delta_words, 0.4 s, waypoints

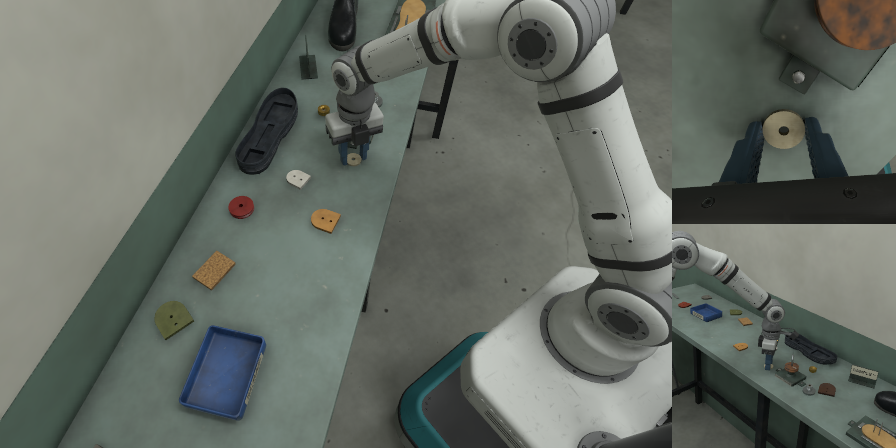R 31 722 680, 1 100 0, 94 0 33, 35. Camera 736, -1 82 57, 100 1 0

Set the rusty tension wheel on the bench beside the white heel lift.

R right 0 tipaway 0 open 12
